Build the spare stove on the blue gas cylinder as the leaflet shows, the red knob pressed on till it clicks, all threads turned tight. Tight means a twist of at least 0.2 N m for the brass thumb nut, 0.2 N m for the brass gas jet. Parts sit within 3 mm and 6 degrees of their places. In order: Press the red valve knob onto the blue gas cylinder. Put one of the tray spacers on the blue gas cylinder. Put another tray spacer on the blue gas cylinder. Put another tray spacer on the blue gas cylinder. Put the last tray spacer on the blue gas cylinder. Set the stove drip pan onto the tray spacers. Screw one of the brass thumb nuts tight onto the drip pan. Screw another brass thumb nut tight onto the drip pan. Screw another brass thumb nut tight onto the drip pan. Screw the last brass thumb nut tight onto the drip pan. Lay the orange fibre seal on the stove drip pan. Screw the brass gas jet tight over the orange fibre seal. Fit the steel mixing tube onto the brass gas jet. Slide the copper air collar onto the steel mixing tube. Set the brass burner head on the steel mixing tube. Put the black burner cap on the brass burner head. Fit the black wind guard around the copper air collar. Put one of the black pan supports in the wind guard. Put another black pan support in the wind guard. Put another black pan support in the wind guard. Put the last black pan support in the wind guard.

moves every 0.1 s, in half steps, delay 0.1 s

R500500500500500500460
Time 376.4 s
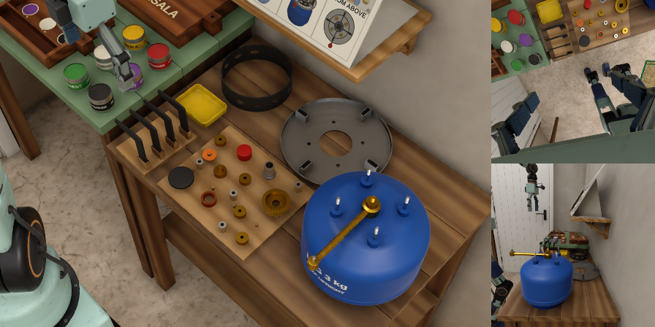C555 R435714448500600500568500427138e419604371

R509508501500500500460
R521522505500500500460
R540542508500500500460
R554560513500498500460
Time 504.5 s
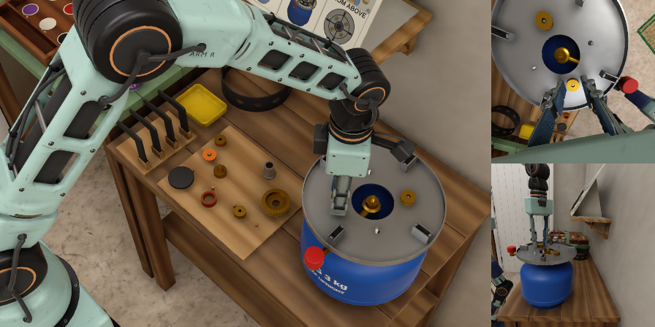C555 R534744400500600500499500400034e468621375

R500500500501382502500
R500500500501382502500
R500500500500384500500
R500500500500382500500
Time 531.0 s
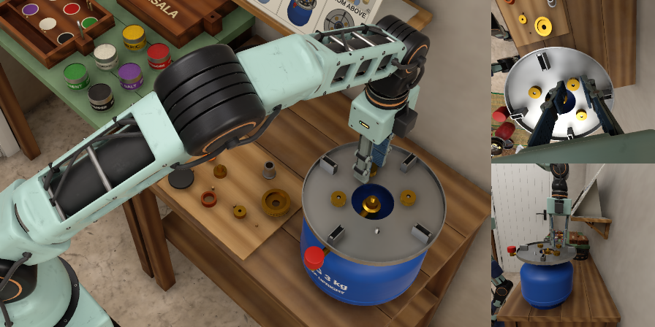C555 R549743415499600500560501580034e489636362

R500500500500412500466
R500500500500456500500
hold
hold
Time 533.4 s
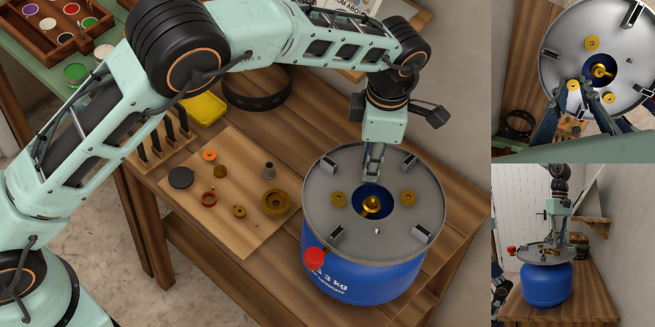C555 R549743415499600500476500403024e479632380

R500500500497618499500
R500500500498618501500
R500500500500618500500
R500500500500620500500
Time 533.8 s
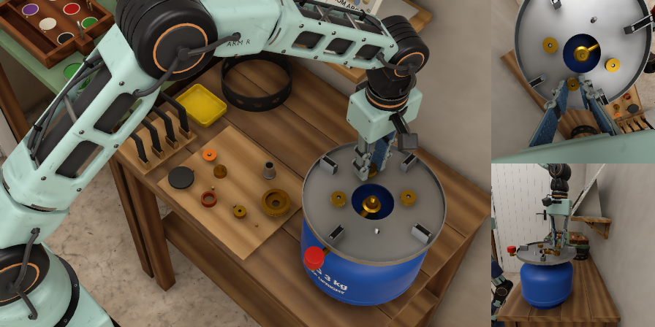C555 R549743415499600500410500456024e475633387

R500500500498616501500
R500500500498616501500
R500500500500592500510
R500500500500542500500
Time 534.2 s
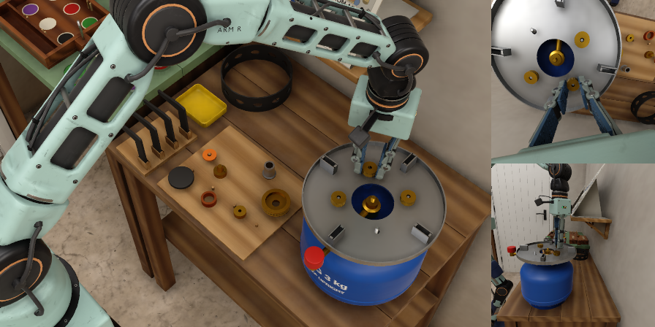C555 R549743414499600500410499544024e472634394

hold
hold
R500500500500474500500
R500500500500426500500
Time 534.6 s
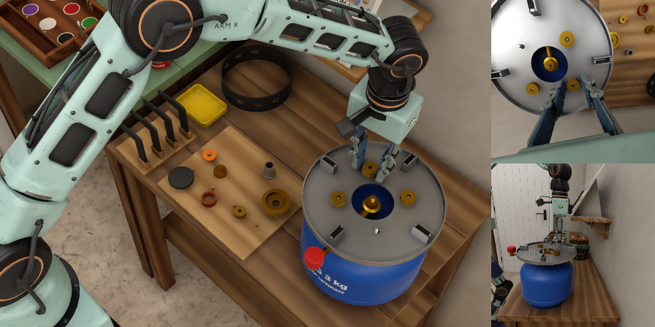C555 R549743415499600500418499557034e472635394

R500498500500394500500e514490469
R499500498500384500500
R499500498500382500500
R500500500500380500500
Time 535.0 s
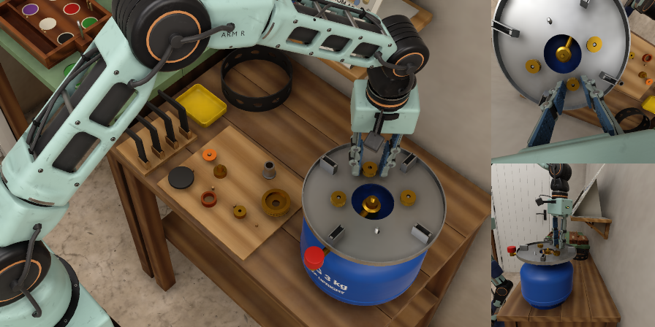C555 R549743414499600500401499483034e475633388

R502500499500382500500
R502500499500384500500
R500500500500384500500
R498500501500382500500
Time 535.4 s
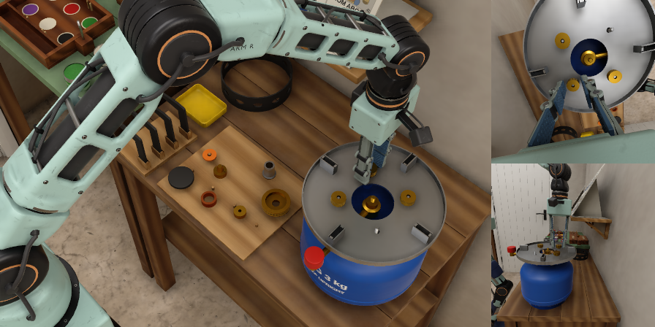C555 R549743414500600499442499419034e477632384

R500500500501384502500
R500500500501382502500
R500500500500382500500
R500500500500382500500e519504465
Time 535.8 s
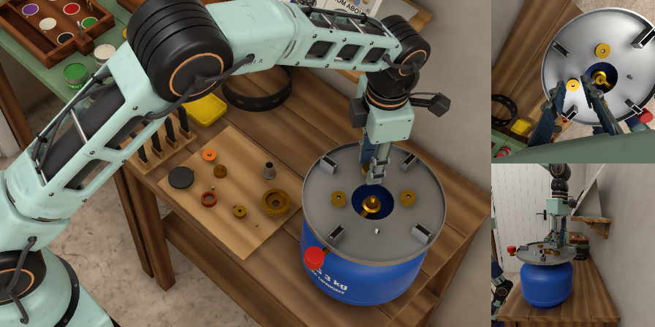C555 R549743414499600500537500407034e481632376

R500500500500382500500
R500502500501384502500
R498500501501384502500
R500500500500382500500
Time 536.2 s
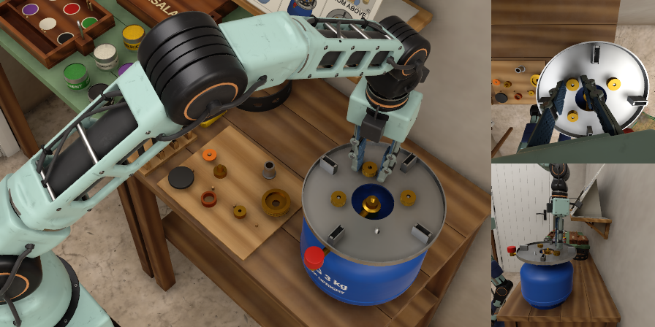C555 R549743415499600500592501460034e484633371

R502500499500380500500
R500500500500382500500
R500500500500382500500
R500500500500384500500
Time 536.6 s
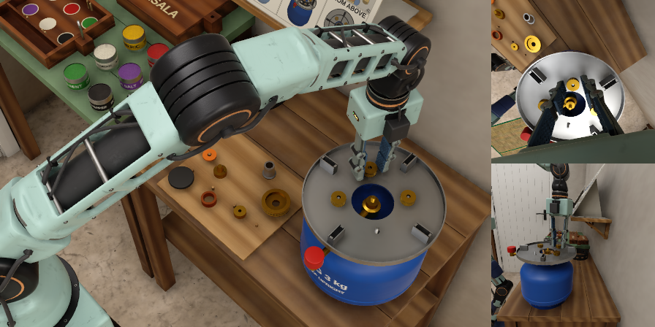C555 R549743415499600500583501556034e488636363

R500502500500384500500
R500500500500384500500e518518468
R500500500500410500466
R500500500501456502500
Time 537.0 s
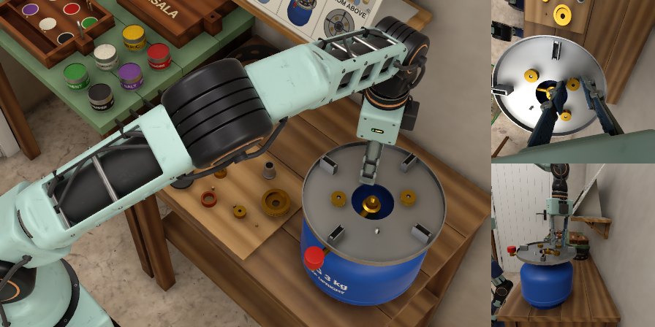C555 R549743415500600500520500598034e491638359

R500500500
hold
hold
hold
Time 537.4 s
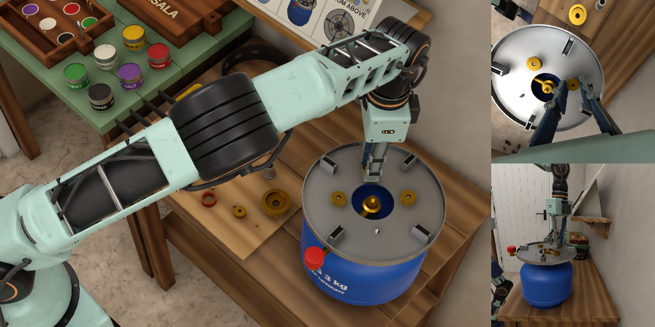C555 R549743415499600500500500600024e492640357

hold
hold
R500502500500550500500
R500502500500600500500
R500502500500618500500
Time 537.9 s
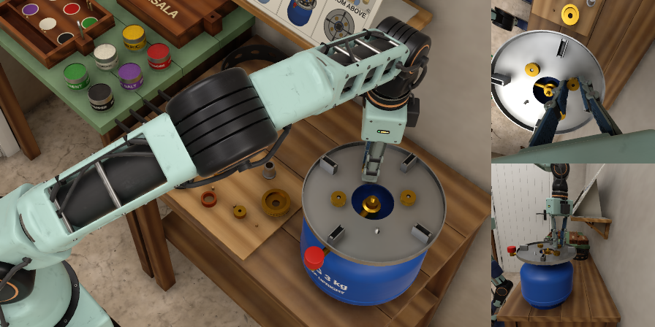C555 R549743415499600501537500593024e490638360

R500502500500616500500
R500500500499618498500
R500500500497618499500
R500500500498618501500
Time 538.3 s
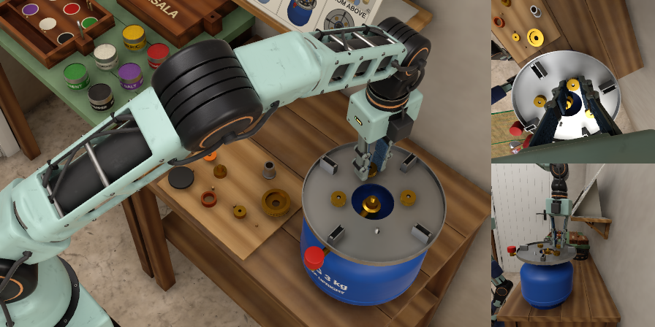C555 R549743415499600501591500540024e487635364

R500500500500616500500
R500500500500616500500
R500500500500618500500
R500500500500620500500
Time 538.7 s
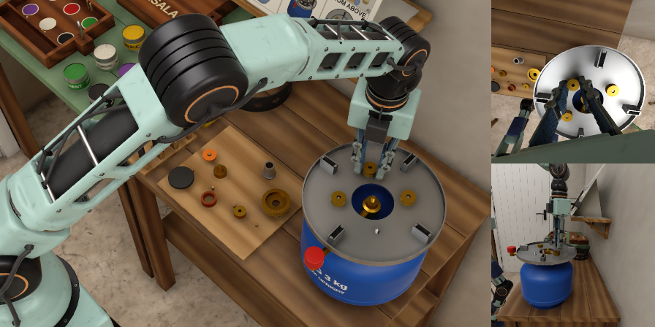C555 R549743415499600501589501454024e484633370

R500500500500616500500
R500500500498618501500
R500500500500620500500e490500523
R500500500500618500500
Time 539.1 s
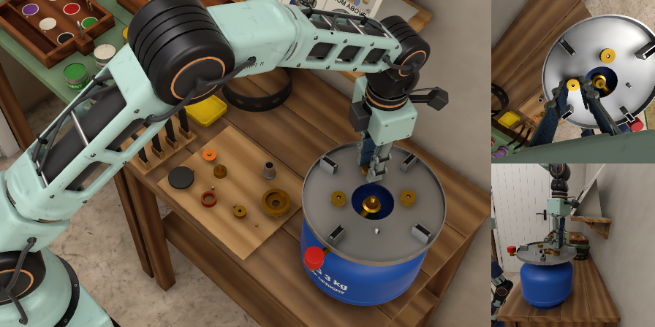C555 R549743415499600500521500402024e480632377

R500500500500618500500
R500500500500618500500
R500500500500618500500
R500500500500618500500
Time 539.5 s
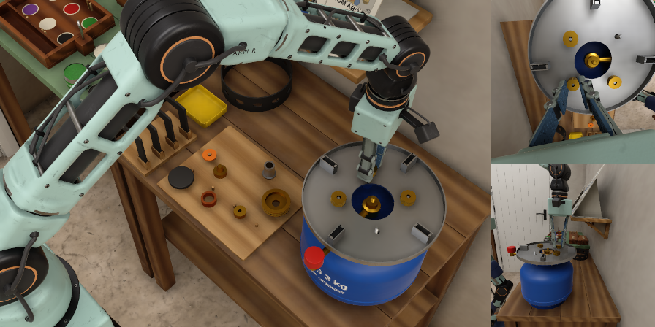C555 R549743415499600500437500422024e478632383

R500500500498618501500
R500500500498618501500
R500500500498616501500
R500500500500616500500
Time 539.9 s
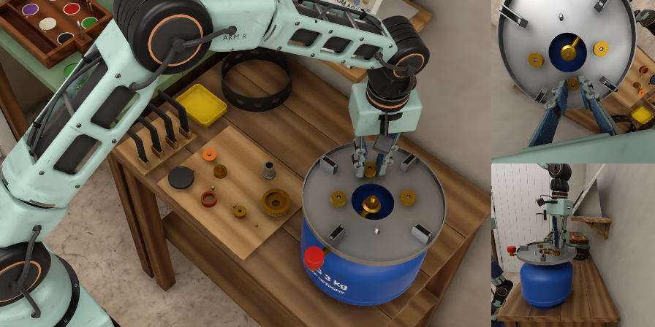C555 R549743415499600500400499501024e474633389

R500500500500608500510
R500500500498566501500
R500500500498524501500
hold
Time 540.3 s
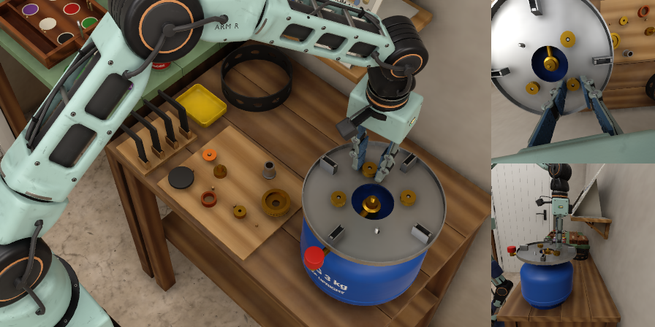C555 R549743414499600500420499559034e472635394

R500500500500492500500
R500500500500450500500
R500500500500406500500
R501500497500386500500
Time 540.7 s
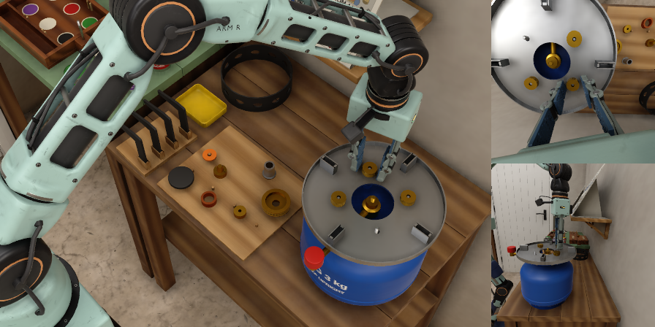C555 R549743415499600500408499538034e472635394

R500500500500380500500
R500500500502382499500
R500500500502382499500
R500500500500382500500
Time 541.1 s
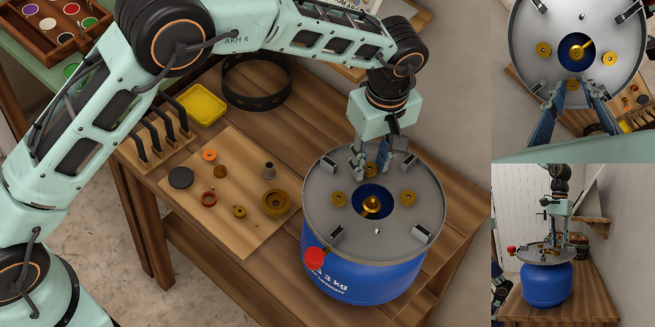C555 R549743414500600500412500452034e475633388

R500500500500384500500e519498465
R500500500500382500500
R499500498500384500500
R498500501500382500500
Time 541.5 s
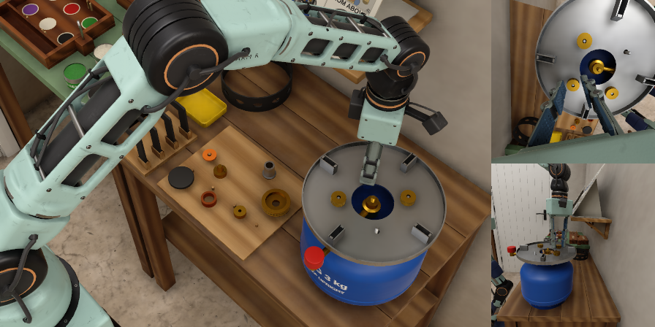C555 R549743414500600500482500402034e478632381

R500500500500380500500
R502500499500382500500
R500500500500384500500
R500500500500384500500
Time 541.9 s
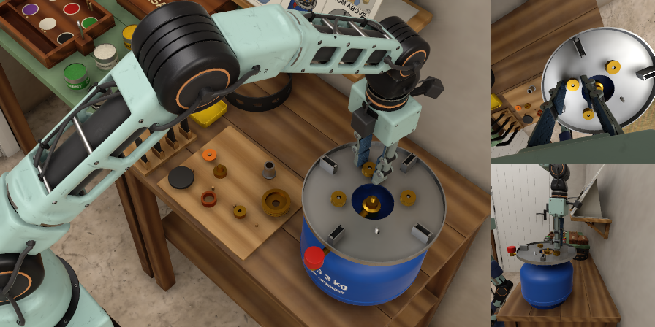C555 R549743415500600500566500425034e481632374

R500502500498384501500
R500502500498384501500
R500500500500382500500
R499500498500382500500e519510465
